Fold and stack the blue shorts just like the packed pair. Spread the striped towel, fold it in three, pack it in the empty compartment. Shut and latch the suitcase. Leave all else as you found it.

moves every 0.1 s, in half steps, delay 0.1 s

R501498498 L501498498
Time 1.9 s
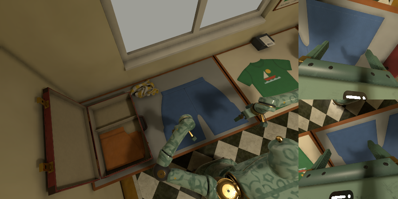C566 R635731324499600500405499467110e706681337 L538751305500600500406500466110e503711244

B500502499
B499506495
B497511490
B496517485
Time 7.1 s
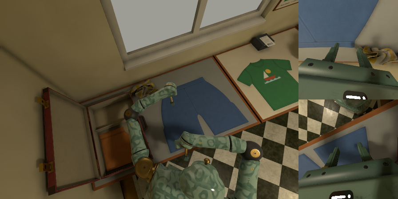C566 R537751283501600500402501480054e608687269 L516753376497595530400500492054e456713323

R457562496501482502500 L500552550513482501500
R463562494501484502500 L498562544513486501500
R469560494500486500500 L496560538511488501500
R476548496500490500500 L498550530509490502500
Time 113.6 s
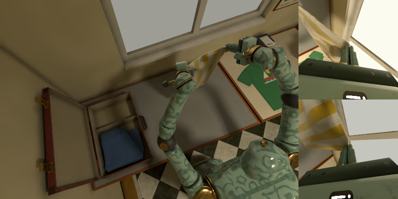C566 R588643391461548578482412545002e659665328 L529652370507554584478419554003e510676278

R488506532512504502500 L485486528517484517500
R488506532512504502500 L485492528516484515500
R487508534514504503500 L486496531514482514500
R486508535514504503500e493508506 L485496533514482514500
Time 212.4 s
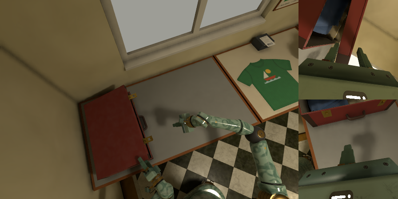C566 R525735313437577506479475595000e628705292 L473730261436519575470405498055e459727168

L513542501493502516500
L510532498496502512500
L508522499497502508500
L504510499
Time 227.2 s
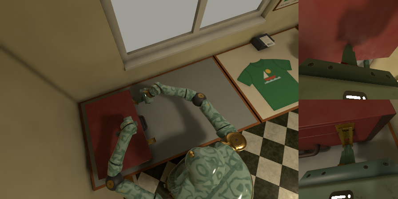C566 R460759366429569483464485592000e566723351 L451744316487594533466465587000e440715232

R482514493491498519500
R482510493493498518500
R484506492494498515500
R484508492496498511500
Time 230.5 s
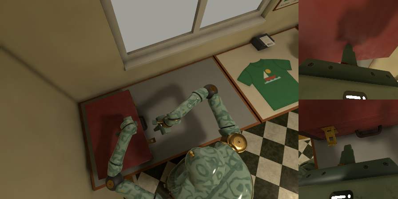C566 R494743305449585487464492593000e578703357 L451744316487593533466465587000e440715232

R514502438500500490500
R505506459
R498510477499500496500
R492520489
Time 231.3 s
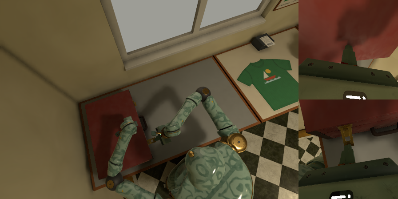C566 R494748292454588487464495593000e567702352 L451744316487594533466465587000e440715232

R500500500
hold
hold
hold
R498500501
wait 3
R497504500
R494506502498500501500
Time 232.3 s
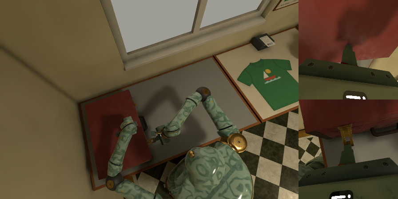C566 R494748292454588487464495593000e567703352 L451744316487594533466465587000e440715232

R491510502
R491514502500500503500
R493518500497500510500
R496518501494500515500
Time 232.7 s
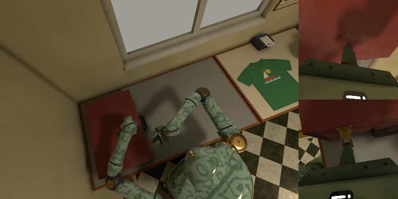C566 R492750292453587487464495593000e567705352 L451744316487594533466465587000e440715232

R496520498492500516500e521530512
R495520496493500518500
R495520496493498518500
R492518496493498518500
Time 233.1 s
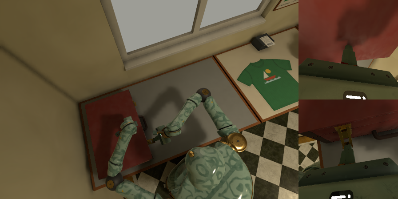C566 R491755292444581483464495593000e571711354 L451744316487594533466465587000e440715232

R489518496493500518500
R488518494493500518500
R486516495493498518500
R485514494493498518500
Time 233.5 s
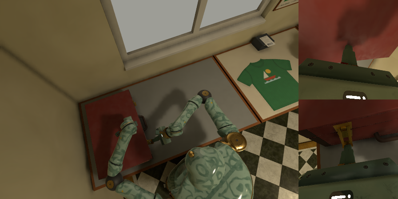C566 R489759291434572478464495593000e575720355 L451744316487594533466465587000e440715232

R485514494491500519500
R485512494491500519500
R484510495493500518500
R484508495494500515500
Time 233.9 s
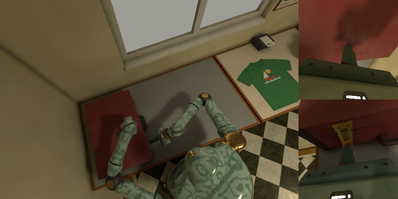C566 R486762290425561474464495593000e578730355 L451744316487594533466465587000e440715232

R486504495496500511500
R486504495499500508500
hold
R489504496
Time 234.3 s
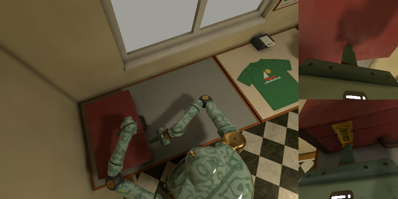C566 R485762290420553472464495593000e580736354 L451744316486594533466465587000e440715232

hold
hold
R486506495
R482506493
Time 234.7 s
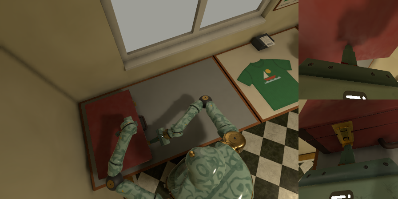C566 R484763289420553472464494593000e580736354 L451744316486594533466465587000e440715232

R497500500500500500510 L497500500500500500500
R497500500500500500505
hold
hold
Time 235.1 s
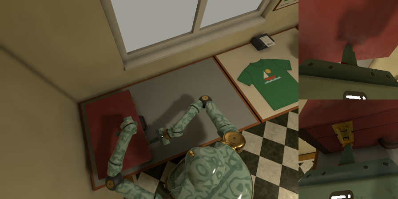C566 R484763289420553472464495593000e580737354 L451743316486593533466464587000e440714232

hold
hold
R499500498
R502498499
R506496501
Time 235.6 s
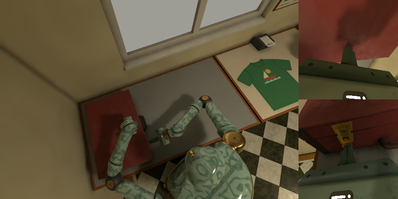C566 R484763289420553472464494593000e580736354 L451743316487594533466465587000e440714232

R510494503
R510494503
R510494503
R507494502
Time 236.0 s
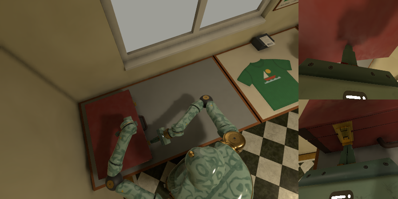C566 R486762290420553472464495593000e582736354 L451743316487594533466465587000e440714232

R504496502
hold
hold
R508494501 L499496498
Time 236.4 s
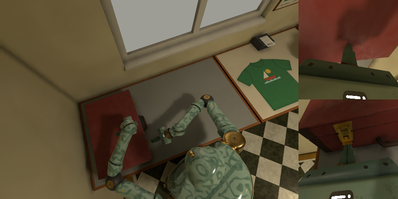C566 R487761290420553472464495593000e583735355 L451743316487594533466465587000e440714232

R518488504500500497500 L500486497
R527480510 L504474495499500498500
R533476511500500497500 L508466494
R522484506 L506476495
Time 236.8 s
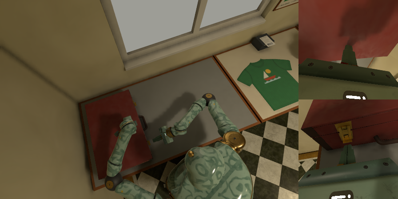C566 R491758292420554472464495593000e585733356 L451740315487594532466465587000e440713232

R508494501
hold
L500500500
hold
hold
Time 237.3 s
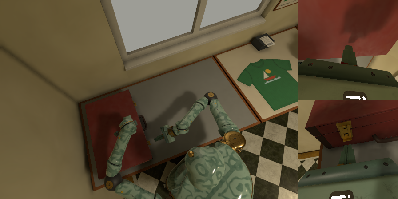C566 R493756292421554472464495593000e588731357 L452738315487594532466465587000e440710232

hold
L501500502
hold
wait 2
R518484507504500495540 L506482495500500500540
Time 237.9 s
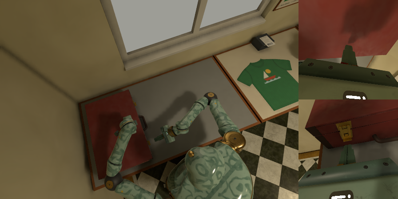C566 R493756292421554472464495593000e588731357 L452738315487594532466465587000e440711232

R536468515507500490540 L512464493500500500540
R544460519509500486540e524432515 L517454493500500500540
R543460521509500486540e524432512 L518458491498500501540
R540460520509500486540e524438509 L518460491498500501540
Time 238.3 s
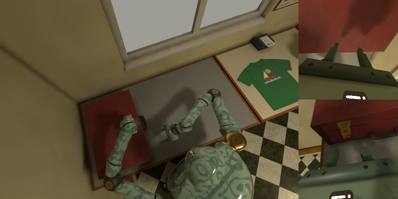C566 R500750296425562475464493593071e591723359 L454731314487594532466465587070e440706232

R540460520508502487530e525444507 L522462493500500500530
R538458521508502487500 L527462493
R537456523509500486500 L528464491
R531456522508500487500 L527466493
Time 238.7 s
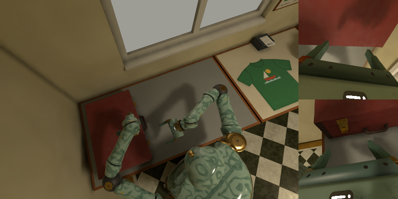C566 R508741300431570480464491593110e597711361 L459723313487594532466465587110e441700233

R526462518506500488500 L525472494
R519470516506502491500 L521480495
R514478512505502494500 L515484496
R506488505502500496500 L509490498
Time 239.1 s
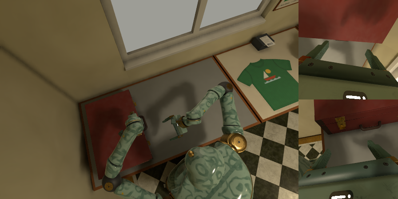C566 R513734304436575484464490593110e601702360 L464718312487594532466466587110e443694234

R503494500 L504496499
hold
hold
hold
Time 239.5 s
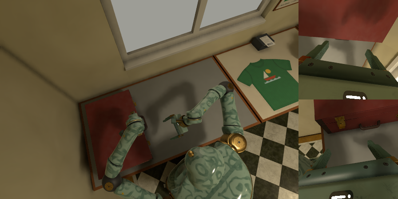C566 R513733305437576484464490593110e602701360 L465717312487594532466466588110e443693234

hold
hold
hold
hold
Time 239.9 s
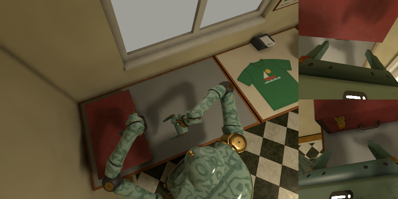C566 R513733305437576484464490593110e602701360 L465717312487594532466466588110e443693234

hold
hold
hold
hold
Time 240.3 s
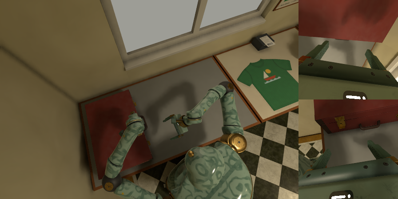C566 R513733305437576484464490593110e602701360 L465717312487594532466466588110e443693234

done
